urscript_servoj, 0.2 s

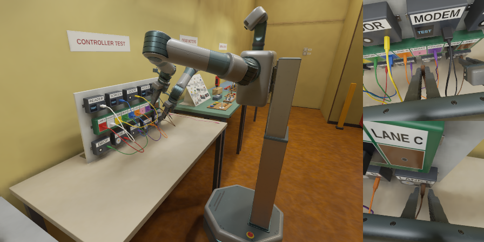R joints 94 1 -122 92 -122 62 -73, 672 65 81, 51 0 -86, 0 -100 0, 24. L joints 115 49 -122 126 -117 64 -95, 618 256 246, 50 0 -87, 0 -100 1, 10. Torso joints 780. Base. Camera -107 1194 564, 45 -82 -35, -88 -48 1
servoj([1.6336, 0.0244, -2.1315, 1.6112, -2.1358, 1.0870, -1.2777]) # right
rq_move(207) # right
servoj([1.9992, 0.8580, -2.1349, 2.2008, -2.0397, 1.1097, -1.6626]) # left
rq_move(235) # left
set_torso([0.780])
set_base([0.000, 0.000, 0.0000])

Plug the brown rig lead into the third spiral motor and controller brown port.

servoj([1.6875, 0.0498, -2.1087, 1.7302, -2.1186, 1.1402, -1.2282]) # right
servoj([2.0530, 0.8494, -2.1049, 2.2162, -1.9640, 1.1442, -1.6750]) # left
rq_move(255) # left
set_base([0.000, 0.000, 0.0001])
